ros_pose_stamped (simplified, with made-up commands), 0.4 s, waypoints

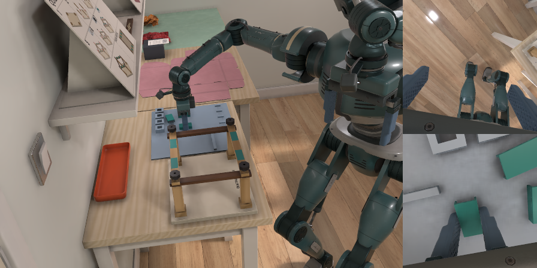R 316 -550 19, 0 0 -100, -58 -82 0, 28. L 450 214 398, 0 0 -100, 0 -100 0, 110. Base. Camera 1086 547 840, -51 -66 -55, -76 65 -8
right_pose: {position: {x: 0.3162, y: -0.5503, z: 0.0190}, orientation: {x: 0.953, y: -0.302, z: 0.000, w: 0.000}}
right_gripper: {position: 0.0276}
left_pose: {position: {x: 0.4496, y: 0.2138, z: 0.3981}, orientation: {x: 1.000, y: 0.000, z: 0.000, w: 0.001}}
left_gripper: {position: 0.1100}
base: {forward: 0.0000, left: 0.0000, turn_left: 0.000}

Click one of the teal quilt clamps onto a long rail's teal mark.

right_pose: {position: {x: 0.3172, y: -0.5493, z: 0.0255}, orientation: {x: 0.953, y: -0.302, z: 0.000, w: 0.000}}
right_gripper: {position: 0.0000}
base: {forward: 0.0001, left: -0.0001, turn_left: 0.000}
